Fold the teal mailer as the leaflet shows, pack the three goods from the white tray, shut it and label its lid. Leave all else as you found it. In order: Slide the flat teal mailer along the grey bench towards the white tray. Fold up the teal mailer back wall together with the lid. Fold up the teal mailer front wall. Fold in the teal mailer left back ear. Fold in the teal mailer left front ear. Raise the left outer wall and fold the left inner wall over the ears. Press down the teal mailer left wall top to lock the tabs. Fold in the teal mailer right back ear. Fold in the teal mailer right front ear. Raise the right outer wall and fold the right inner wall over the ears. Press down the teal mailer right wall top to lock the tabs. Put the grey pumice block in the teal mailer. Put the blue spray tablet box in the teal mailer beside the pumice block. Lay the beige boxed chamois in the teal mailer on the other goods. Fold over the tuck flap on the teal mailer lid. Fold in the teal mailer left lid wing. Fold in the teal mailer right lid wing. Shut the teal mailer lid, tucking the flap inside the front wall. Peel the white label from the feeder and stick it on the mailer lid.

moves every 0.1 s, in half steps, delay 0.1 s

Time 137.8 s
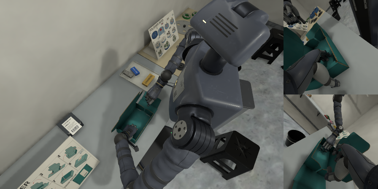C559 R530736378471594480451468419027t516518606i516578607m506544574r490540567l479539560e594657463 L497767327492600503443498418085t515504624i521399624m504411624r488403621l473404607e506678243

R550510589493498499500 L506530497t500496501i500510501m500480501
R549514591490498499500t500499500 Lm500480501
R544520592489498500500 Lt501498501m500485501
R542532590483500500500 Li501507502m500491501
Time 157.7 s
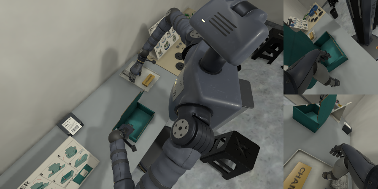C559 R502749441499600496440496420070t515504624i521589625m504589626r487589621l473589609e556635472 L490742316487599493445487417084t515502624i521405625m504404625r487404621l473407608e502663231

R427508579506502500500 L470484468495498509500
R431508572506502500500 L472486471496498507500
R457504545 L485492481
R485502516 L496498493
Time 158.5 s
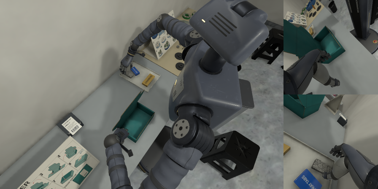C559 R486751460500600500439500421070t515504624i521589625m504589626r487589621l473589609e543641467 L483738309481598489448481417084t515502624i521405625m504404625r487404621l473407608e502658226

R501500501 L500502497
R503502503 L501502496
hold
hold
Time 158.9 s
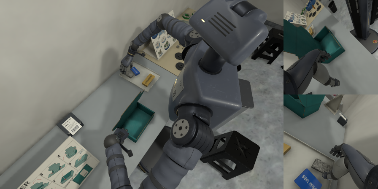C559 R486751461500600500439500421070t515504624i521589625m504589626r487589621l473589609e544641467 L483738308481598489448481417084t515502624i521405625m504404625r487404621l473407608e503658226

hold
R504528507500496500500t500504500i500497500m500497500r500496500l500499500
R507554513500492500500t500505500i500495500m500495500r500494500l500497500
R509566511500492500500t500505500i500495500l500498500
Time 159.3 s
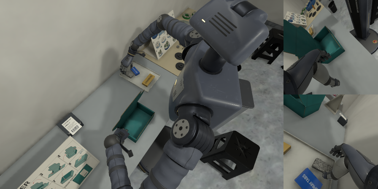C559 R486753461500600500440500420069t515505624i521589625m504589626r487589621l473588610e543643466 L483738308481598489448481417084t515502624i521405625m504404625r487404621l473407608e503658226

R504558507t500505500i500495500m500495500r500495500l499501499
R503536503t500505500i500495500m500495500r500495500l499503498
R500512500t500505500i500495500m500495500r500495500l499503498
Rt500504500i500495500m500494500r500495500l499508498
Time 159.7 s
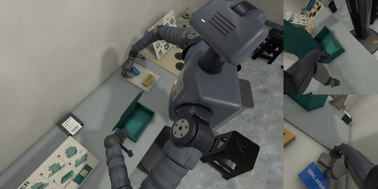C559 R487765463500600500443500418056t515511624i521582625m504582626r488582621l474582611e540656459 L483738308481598489448481417084t515502624i521405625m504404625r487404621l473407608e503658226

Rt500504500i500495500m500494500r500495500
Rt500504500i500495500m500494500r500495500
Rt500504500i500495500m500494500r500495500
Rt499504500i500495500m500494500r500495500
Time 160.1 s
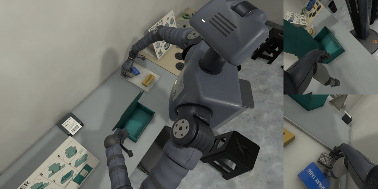C559 R487765463500600500443500418045t516516624i521576625m504575626r488576621l473590609e539656459 L483738308481598489448481417084t515502624i521405625m504404625r487404621l473407608e503658226

Rt499504500i500495500m500494500r500496500
Rt500504500i500495500m500497500r500496500
Rt500499500i500495500m500500499r500496500
R503486497t500504500i500498500m500498499r500494500
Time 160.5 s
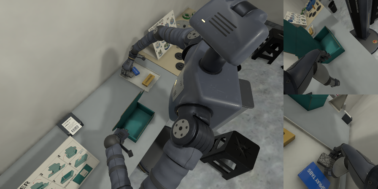C559 R487765463500600500443500418037t515518625i521571626m504570626r488570621l472590609e540656459 L483738308481598489448481417084t515502624i521405625m504404625r487404621l473407608e503658226

R510460490t500510498i500497499m500496499
R522446477500506500500t501517497i500495498m500495499r500499500
R540452458499516499500i500494498r500499500
R555464439499524499500t500516497i500492499m500495499r500498499
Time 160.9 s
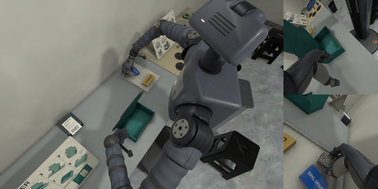C559 R489758461500600500441500419036t516519624i521570625m504569625r487568622l472590609e544647465 L483738308481598489448481417084t515502624i521405625m504404625r487404621l473407608e503658226

R565474426500528500500
R569480419500528500500
R570482418497526500500
R566482422497526500500
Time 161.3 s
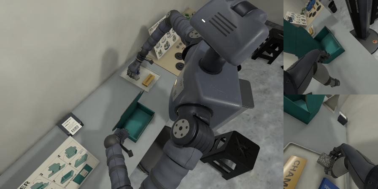C559 R503752446500600501427501432035t516519624i521570626m504569626r487568622l472590609e559637473 L483738308481598489448481417084t515502624i521405625m504404625r487404621l473407608e503658226

R562484429500524500500
R559486435500522500500
R561486434500522500500e565514496
R562484432500524500500e551512493
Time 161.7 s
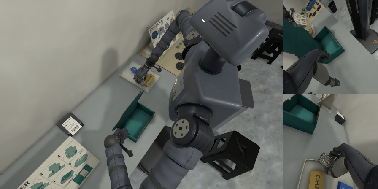C559 R516749431500600500416500446035t516519624i521570626m504569626r487568622l472590609e575638474 L483738308481598489448481417084t515502624i521405625m504404625r487404621l473407608e503658226

R562482427499526501500
R568484424499526499500
R570484421500528500500
R570482421500528500500t499515497i499493498
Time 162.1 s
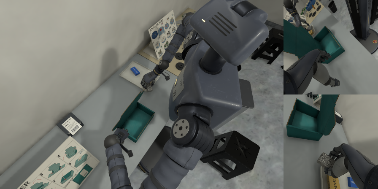C559 R530745415501600500407500463035t516519624i521570626m504569626r487568622l472590609e584640472 L483738308481598489448481417084t515502624i521405625m504404625r487404621l473407608e503658226

R563482419500528500500
R551484418500526500500
R529486414500526500500
R505488411500528500500
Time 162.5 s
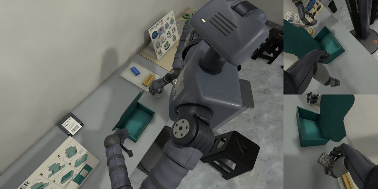C559 R543741398500600499401500483035t515519624i520570626m504569626r487568622l472590609e587650468 L483738308481598489448481417084t515502624i521405625m504404625r487404621l473407608e503658226

R481490407501528499500
R465490403501526499500e478616416
R460488400500526500500e472612402
R458488402500528500500e476602389
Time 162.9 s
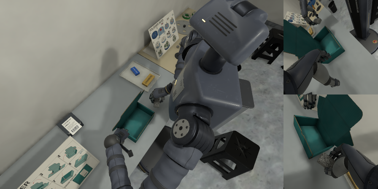C559 R540739378500600500400500504035t515519624i520570625m504569626r487568622l472590609e586673454 L483738308481598489448481417084t515502624i521405625m504404625r487404621l473407608e503658226

R456492408500528500500t498515497m501494498e476590380
R449496412500528500500e472574379
R438502424500526500500e464558385
R425508434500526500500e457544392
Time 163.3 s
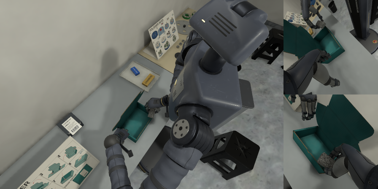C559 R530737358500600499403500525035t515519624i520570625m504569626r487568622l472590609e580693429 L483738308481598489448481417084t515502624i521405625m504404625r487404621l473407608e503658226

R415512444500528500500e443530404
R410514450500528500500e434518409
R416524455500526500500e444510419
R428536462500524500500e459506427
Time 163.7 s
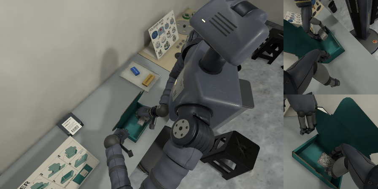C559 R512740345500600500410500544035t515519624i520570625m504569626r487568622l472590609e568700408 L483738308481598489448481417084t515502624i521405625m504404625r487404621l473407608e503658226

R451552473499516501500e475502448
R473566485e487500473
R487572496e495500487
R496572502e498500490
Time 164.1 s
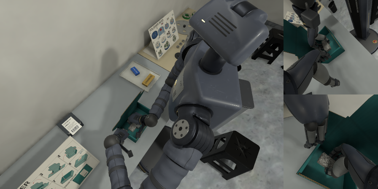C559 R501751339500600500416501555035t515519624i520570625m504569626r487568622l472590609e562700396 L483738308481598489448481417084t515502624i521405625m504404625r487404621l473407608e503658226

R501562501e500500492
R503548500e500502492
R500528500
R500510500500500500500
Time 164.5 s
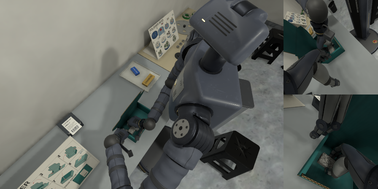C559 R500764339500600499416500554035t515519624i520570625m504569626r487568622l472590609e562700394 L483738308481598489448481417084t515502624i521405625m504404625r487404621l473407608e503658226

hold
hold
Rt500513498i500495499m500496499r501499500
Rt500505499i500498499m500498499r500499500
Rt500499500i500501500m500501500r500501500
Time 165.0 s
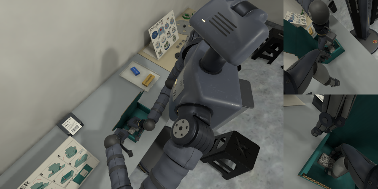C559 R500765339500600499416500554035t514519624i520569625m504569625r488568622l472590609e562700394 L483738308481598489448481417084t515502624i521405625m504404625r487404621l473407608e503658226

Rt500498500i500502500m500502500r500502500l500502499
Rt500497500i500503500m500503500r500503500l500503499
Rt500496500i500504500m500504500r500504500l500505498
Rt500491500i500512500m500513500r500513500l499510496
Rt500484500i500518500m500519500r500519500l500510496
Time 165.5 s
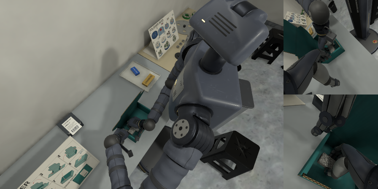C559 R500765339500600499416500554044t515514624i521574625m504573625r487572622l472593608e562700394 L483738308481598489448481417084t515502624i521405625m504404625r487404621l473407608e503658226

Rt500489500l500508496
Rr500511500
Rm500503500l500502499
Rl500499501
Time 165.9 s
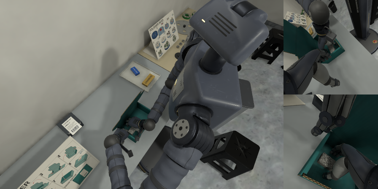C559 R500765339500600499416500554073t514502624i521590625m504591625r487591622l473601604e562700394 L483738308481598489448481417084t515502624i521405625m504404625r487404621l473407608e503658226

Rl500497501
Rl500496502
R500498500l500495502
R500474500l500496502
R501444501l500496502
R509426503
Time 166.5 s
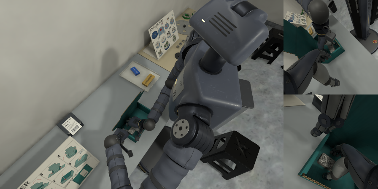C559 R500763339500600499416500554074t514502624i521591625m504591625r487592622l473595607e562700394 L483738308481598489448481417084t515502624i521405625m504404625r487404621l473407608e503658226

R520422508e507500518
R541432515500492500500e516500535
R563448521500484500500e531498552
R583462529500480500500e544496561
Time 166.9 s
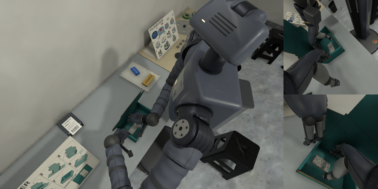C559 R504747340500600499415500553074t514502624i521591625m504591625r487592622l472593608e564700399 L483738308481598489448481417084t515502624i521405625m504404625r487404621l473407608e503658226

R595472533500478500500e551490568
R596478539501478499500e551484574
R590480545501478499500e547476578
R576486556500478500500e540468588
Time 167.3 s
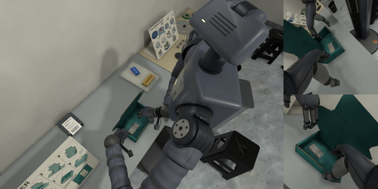C559 R523740347500600499408500539074t514502624i521591625m504591625r487592622l472593608e575698414 L483738308481598489448481417084t515502624i521405625m504404625r487404621l473407608e503658226

R562494571500478500500e533456601
R547500587500478500500e525440613
R535504597500478500500e518424617
R529506603500478500500e514410616
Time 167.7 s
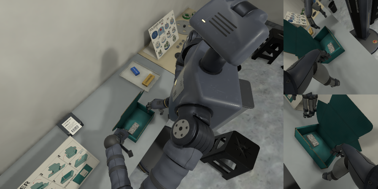C559 R537739362500600500403500523074t514502624i521591625m504591625r487592622l472593608e582689435 L483738308481598489448481417084t515502624i521405625m504404625r487404621l473407608e503658226

R528508604501478499500
R523508603500480500500
R519506601500480500500
R505508599500478500500
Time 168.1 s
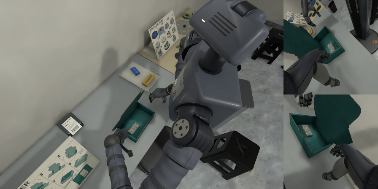C559 R543740384500600500400500507074t514502624i521591625m504591625r487592622l472593608e586668458 L483738308481598489448481417084t515502624i521405625m504404625r487404621l473407608e503658226

R487510598500478500500
R467512595500478500500
R451512592499478499500
R447512590499478499500
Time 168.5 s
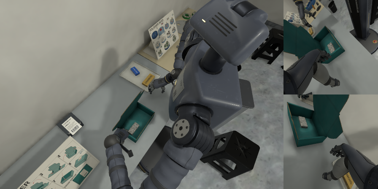C559 R541742405500600500400500490074t514502624i521591625m504591625r487592622l472593608e587646470 L483738308481598489448481417084t515502624i521405625m504404625r487404621l473407608e503658226

R444512590500480500500
R444512590500480500500
R445512589500478500500
R445512592500478500500
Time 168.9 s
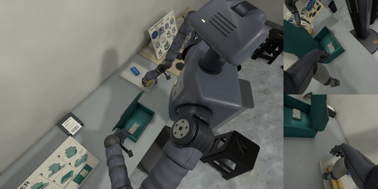C559 R530745425501600500403500475074t514502624i521591625m504591625r487592622l472593608e586636473 L483738308481598489448481417084t515502624i521405625m504404625r487404621l473407608e503658226

R445512589500478500500
R445512589500478500500
R445512589500478500500e473516499
R444512590500478500500e473524496
